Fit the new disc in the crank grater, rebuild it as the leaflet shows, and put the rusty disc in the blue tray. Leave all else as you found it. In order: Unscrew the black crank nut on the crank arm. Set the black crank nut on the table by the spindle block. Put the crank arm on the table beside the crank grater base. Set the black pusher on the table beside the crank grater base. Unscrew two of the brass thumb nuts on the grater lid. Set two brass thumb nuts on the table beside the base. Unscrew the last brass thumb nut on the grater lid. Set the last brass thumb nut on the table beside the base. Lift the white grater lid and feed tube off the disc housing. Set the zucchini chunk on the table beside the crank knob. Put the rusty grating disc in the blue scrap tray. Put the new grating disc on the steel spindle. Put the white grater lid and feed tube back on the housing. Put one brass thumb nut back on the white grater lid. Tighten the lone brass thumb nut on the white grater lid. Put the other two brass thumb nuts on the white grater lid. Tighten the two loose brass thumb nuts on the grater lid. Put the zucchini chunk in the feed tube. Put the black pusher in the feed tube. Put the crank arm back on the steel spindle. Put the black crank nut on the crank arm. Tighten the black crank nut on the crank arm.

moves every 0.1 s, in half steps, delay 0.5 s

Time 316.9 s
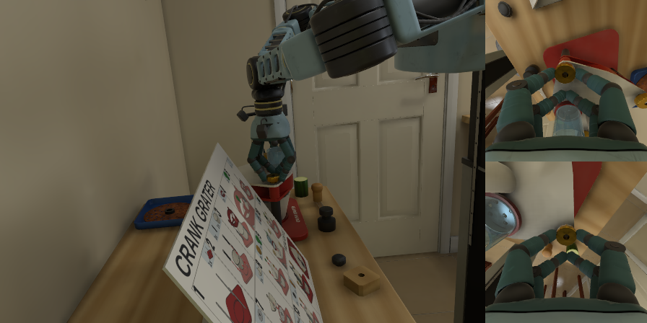C516 R511566494500600500474500597024t519480631i519520631m481508627r481495627e544482557 L509566450500600500412500547023t518518631i519479631m481494627r481506627e535498379

R485498483500664500500e489510483 L494498470500662500500
R483498489500666500500e491510485 L490498473500662500500
R480498495500666500500e493512487 L484498475500662502500
R480498499500666500500e496508494 L479498481500662502500i499522492
R480498505500664500500 L477498486502662500500i499522492
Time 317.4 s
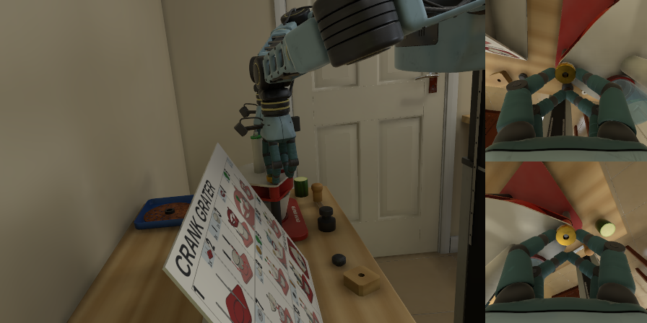C516 R509566490500600500575500566024t519480631i519520631m481508627r481495627e542484553 L512566446501600500503500600023t518519631i519479631m481494627r481506627e536494375

R483498509500664500500 L474498492500662500500i499522492
R485498513500664500500 L474498498500662500500i499522492
R491498517500664502500 L476498504500664500500i499522492
R494498522500664502500e509506513 L477498508500664500500i499522492
R499498518500638500500e507500511 L483498511502636500500i498522492
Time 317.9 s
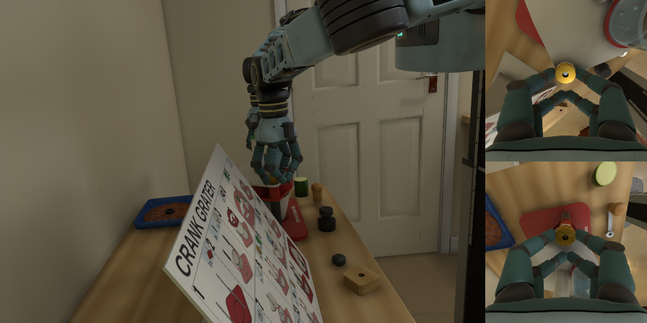C516 R505566489500600500592500461023t519479631i519519631m481508627r481495627e541486552 L509567442500600499591500542023t518519631i519479631m481494627r481506627e536491373

R501498512500592500500e504502504 L489498507502590500500i498522492
Re502502502 Li498522492
Li498522492
Li498522492
Rt500510497i501486496m500499500r500501500 Li498522492
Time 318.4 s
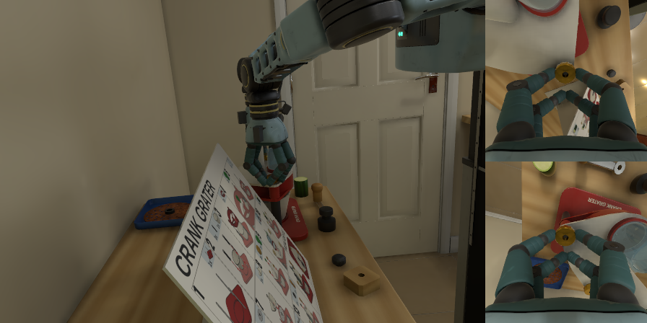C516 R503566493499600500507500400023t519480631i519519631m481508627r481495627e542488554 L504567442500600499578499438023t518518631i519479631m481494627r481506627e534489376

Rt500506498i500492498m500501501r500499501 Lt500489496i499517494m500504498r500496498
Rt500502499i500497499r500499500 L502498498500498500500t500496499i500506498m500501499r500499499
R500500498500498500500t500499500i500500499m500500499 L502498498500496500500t500501500i500499500m500499500r500501500
R500500498500496500500t500497500i500502499m500502499r500498499 Lt500503500i500497500m500497500r500503500
R502500498500494500500t500495500i500504500m500504500r500496500 L502498498500494500500t500505500i500495500m500495501r500505501
